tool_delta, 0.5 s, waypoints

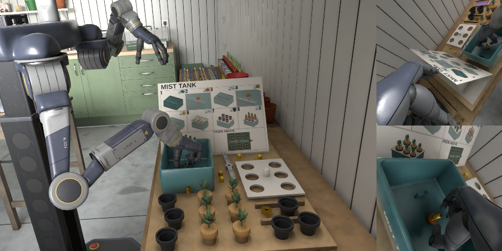R -33 513 910, 0 100 0, 81 0 58, 19, tips 17 23 106, 17 71 108, 6 44 70, -10 42 61, -21 39 55. L -167 198 1230, 0 100 0, -92 0 40, 96, tips 15 12 123, 21 -106 124, 4 -106 125, -13 -107 122, -28 -104 102. Base. Camera 560, -2 37 93, 100 6 0

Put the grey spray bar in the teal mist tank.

R500500420500500500499t500500500i500500500m500500504r500499504l500499504 L500500500 B500500500
